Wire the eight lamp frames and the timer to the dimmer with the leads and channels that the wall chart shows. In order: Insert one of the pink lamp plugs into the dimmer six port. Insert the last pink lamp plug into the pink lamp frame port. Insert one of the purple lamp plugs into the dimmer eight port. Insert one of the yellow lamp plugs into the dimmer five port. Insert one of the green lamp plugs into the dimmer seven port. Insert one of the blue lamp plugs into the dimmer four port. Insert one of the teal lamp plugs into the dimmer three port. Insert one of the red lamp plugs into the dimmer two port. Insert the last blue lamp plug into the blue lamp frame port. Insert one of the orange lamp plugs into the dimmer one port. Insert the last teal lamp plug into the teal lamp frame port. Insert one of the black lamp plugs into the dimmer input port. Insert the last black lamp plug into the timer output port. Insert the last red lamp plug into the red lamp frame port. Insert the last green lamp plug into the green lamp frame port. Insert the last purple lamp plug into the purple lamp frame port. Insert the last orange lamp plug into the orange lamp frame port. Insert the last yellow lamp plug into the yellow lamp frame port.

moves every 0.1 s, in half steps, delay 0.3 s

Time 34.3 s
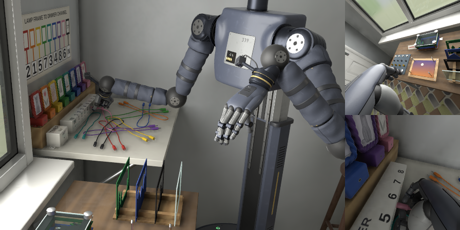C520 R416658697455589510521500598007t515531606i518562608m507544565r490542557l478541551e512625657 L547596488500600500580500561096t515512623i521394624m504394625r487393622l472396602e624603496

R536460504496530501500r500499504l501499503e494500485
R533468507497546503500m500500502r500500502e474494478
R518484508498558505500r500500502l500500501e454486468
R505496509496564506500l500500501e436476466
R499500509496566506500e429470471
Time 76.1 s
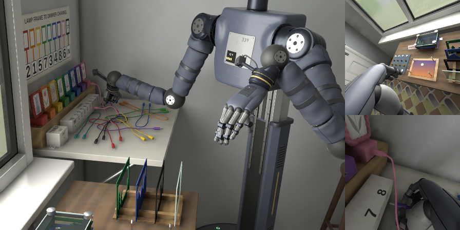C520 R424658717461592509521500598001t517535606i518557609m507545563r489543556l478542551e510625652 L547596488500600500580500561096t515512623i521394624m504394625r487393622l472396602e624603496

R498500501502504512500
R496500500504506522500e521508492
R492502501507510529500
R489502500510510533500
R489502500506508521500
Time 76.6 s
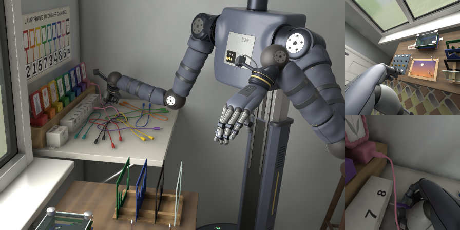C520 R423658717454588511524500597001t517535606i518557608m507545564r489543556l478542551e512626651 L547596488500600500580500561096t515512623i521394624m504394625r487393622l472396602e624603496

R487500500504504509500t501505498i501494497l501500500
R484500502t501506498i501493497
R485502501t502507497i501493496m500501499
Rt503508497i502492496
Rt503509496i502491495
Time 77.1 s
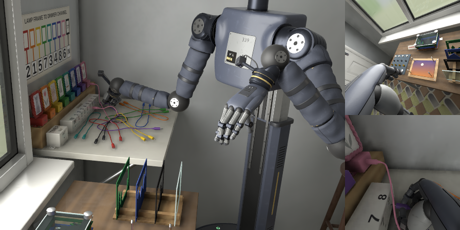C520 R421658717441579519530500595000t516535606i518556608m507544564r489543556l478542551e514627649 L547596488500600500580500561096t515512623i521394624m504394625r487393622l472396602e624603496

Rt503510496i502490495
Ri501490494
hold
R499498503
R504498500
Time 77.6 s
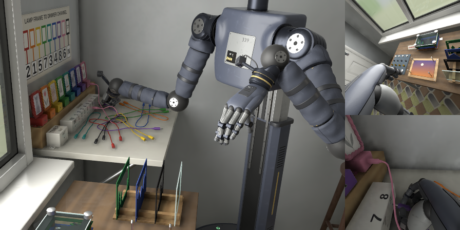C520 R420659717441579518530500595001t516535606i518557609m507545563r489543556l478542551e513627649 L547596488500600500580500561096t515512623i521394624m504394625r487393622l472396602e624603496

R511498500
R513500500t501507497i501492496
R508500499t501504498i501495497
R504500499
hold
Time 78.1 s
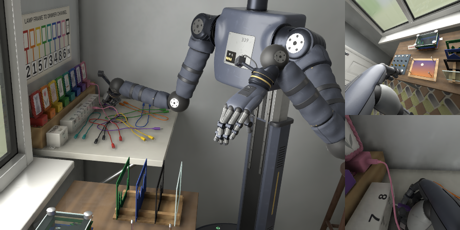C520 R422658717441579518530500596001t517535606i518557609m507545563r489543556l478542551e515627648 L547596488500600500580500561096t515512623i521394624m504394625r487393622l472396602e624603496

Rm500499501
hold
R500498500499498498500
R496496501496484489500
R493496503494474479500
R491496505495476481500t501505498i501494497
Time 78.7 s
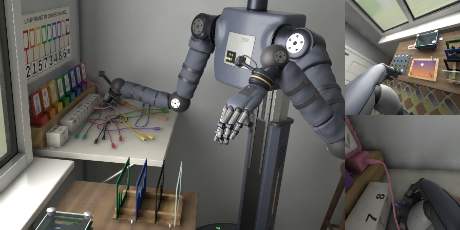C520 R422658717441579518529500596000t517535606i518556608m507544564r489543556l478542551e515627648 L547596488500600500580500561096t515512623i521394624m504394625r487393622l472396602e624603496

R489498504498484488500i501495497
R488498502
R492500501499498498500
R494500500
R496500501t501506498i501494497
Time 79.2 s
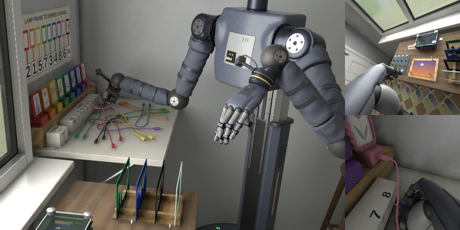C520 R420658717450587506513500599000t517535606i518556608m507544564r489543556l478542551e514626655 L547596489500600500580500561096t515512623i521394624m504394625r487393622l472396602e624603496

Rt501507497i501493496m500501499
Ri502492496
Rt502509496i502491495
R503500501t502510495i502490494
R508500499
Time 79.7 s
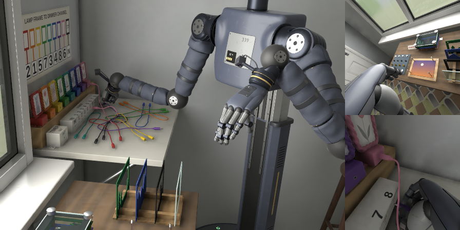C520 R420658718451587506512500599001t517535606i519556608m507545563r489543556l478542551e513626655 L547596488500600500580500561096t515512623i521394624m504394625r487393622l472396602e624603496

R515500499t501508496i501491495
R515500499t501505498i501494497
Ri501495497
hold
R500500500m500499501
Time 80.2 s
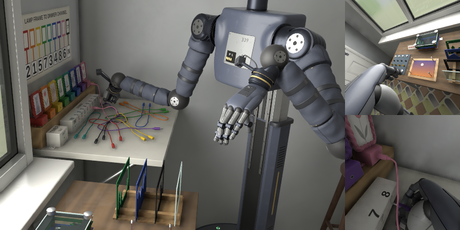C520 R422658717450587506512500599001t517535606i518556608m507545563r489543556l478542551e515627654 L547596488500600500580500561096t515512623i521394624m504394625r487393622l472396602e624603496

hold
hold
R498502501500500496500
R494502502499502492500
R490502502500502494500
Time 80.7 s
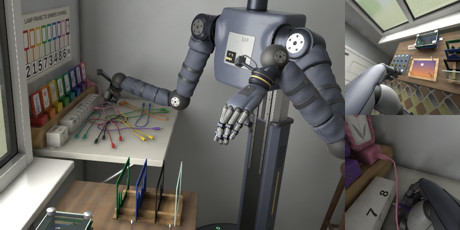C520 R422658717451587506512500599000t517535606i518556608m507544564r489543556l478542551e515627654 L547596488500600500580500561096t515512623i521394624m504394625r487393622l472396602e624603496

R488502502
R490500502499500498500
R492498501i501494497
R492498501t502506497
Rt502507497i502492496m500501499
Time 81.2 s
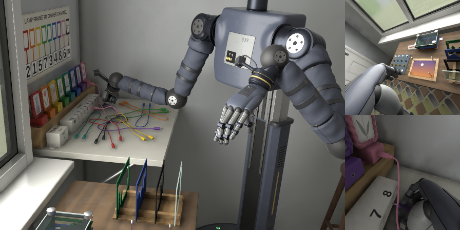C520 R420659718455589506513500599000t516535606i518557608m507544564r489543556l478542551e512625655 L547596488500600500580500561096t515512623i521394624m504394625r487393622l472396602e624603496

Rt502508496i502491495
Rt502509496
Rt502510495i501490494
hold
hold
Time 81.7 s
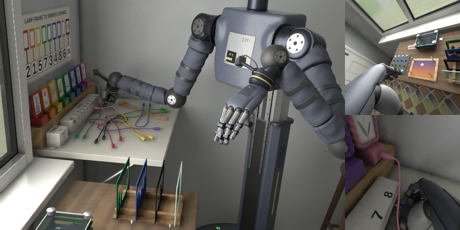C520 R420659718455589506513500599001t516535606i519557609m507545563r489543556l478542551e511625655 L547596488500600500580500561096t515512623i521394624m504394625r487393622l472396602e624603496

hold
R502500499e507502506
R508500499
R513502500t502508496i502491495
R513500500t501505498i501494497
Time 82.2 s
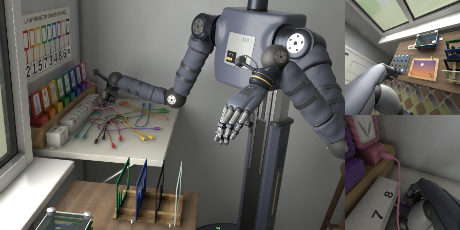C520 R420658718455589506513500599001t516535606i518557609m507545563r489543556l478542551e512625656 L547596488500600500580500561096t515512623i521394624m504394625r487393622l472396602e624603496

R508500499i501495497
hold
R500500500m500499501
hold
hold
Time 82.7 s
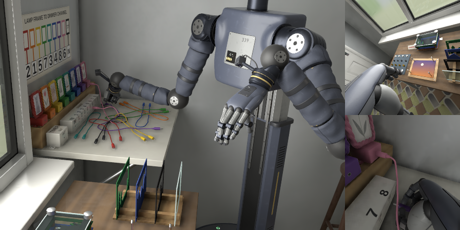C520 R422659717455589506513500599001t517535606i518556609m507545563r489543556l478542551e514626656 L547596488500600500580500561096t515512623i521394624m504394625r487393622l472396602e624603496

hold
R508496499
R515494499
R523490498
R528482496
R531474497501500504500
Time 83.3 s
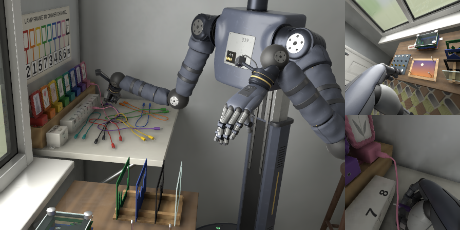C520 R423658717455589506513500599000t517535606i518556609m507544564r489543556l478542551e515627655 L547596488500600500580500561096t515512623i521394624m504394625r487393622l472396602e624603496

R530474501502500506500
R526498501500500506500
R520522501500500506500
R513538501
R507540502
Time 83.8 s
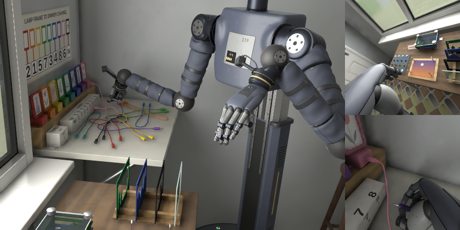C520 R431653717452588507513500599000t517535606i518556609m507544564r489543556l478542551e523629654 L547596488500600500580500561096t515512623i521394624m504394625r487393622l472396602e624603496

R503530501
R502518499
R500508500
R500502500
hold
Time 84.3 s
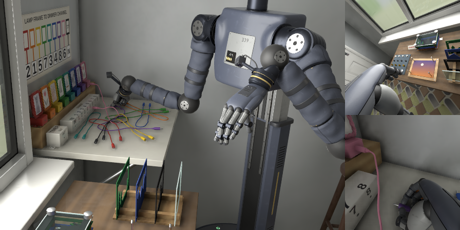C520 R433661718450586507513500599000t517535606i518557609m507544564r489543556l478542551e526629652 L547596488500600500580500561096t515512623i521394624m504394625r487393622l472396602e624603496

hold
hold
hold
Rt501502499i501497499
Rt501500500i500499500
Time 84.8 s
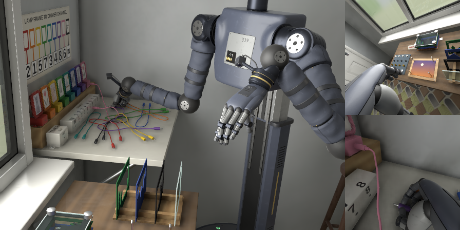C520 R433662717450587507513500599000t517535606i518557609m507544564r489543556l478542551e526629652 L547596488500600500580500561096t515512623i521394624m504394625r487393622l472396602e624603496

Rt500498500i500502500
Rt499497500i499503500
Rt499496500i499504500
Rt500496501i500504500
Rt501499500i500504499m500499505r500498503l501498502
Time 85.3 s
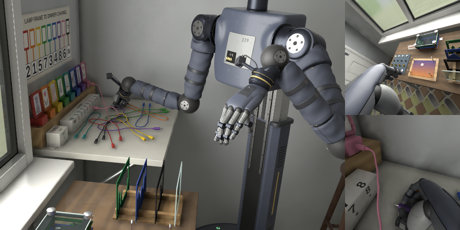C520 R433662717450587507513500599003t517533606i518558609m507544564r489543556l478542551e526629652 L547596488500600500580500561096t515512623i521394624m504394625r487393622l472396602e624603496

Rm500499507r500499503l500499503
Rm500499507r500498506l501498506
Rm500500505
R500498500m499500504r500500504l500500503
R502496499r500500502l500500502
